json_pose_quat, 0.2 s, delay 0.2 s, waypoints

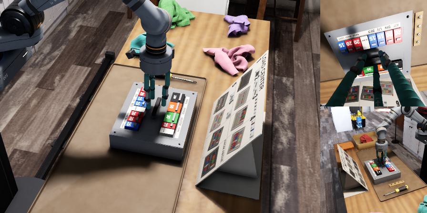R 607 107 953, 1 -1 -100, -50 87 -1, 44. Base. Camera 836 -934 1837, -15 75 -65, 97 22 3
{"arm": {"position": [0.607, 0.107, 0.953], "rotation": [0.002, -0.257, 0.966, -0.006], "gripper": 0.044}, "base": [0.000, 0.000, 0.000]}

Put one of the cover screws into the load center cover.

{"arm": {"position": [0.559, 0.212, 0.967], "rotation": [0.002, -0.433, 0.902, -0.005], "gripper": 0.019}, "base": [0.000, 0.001, 0.000]}
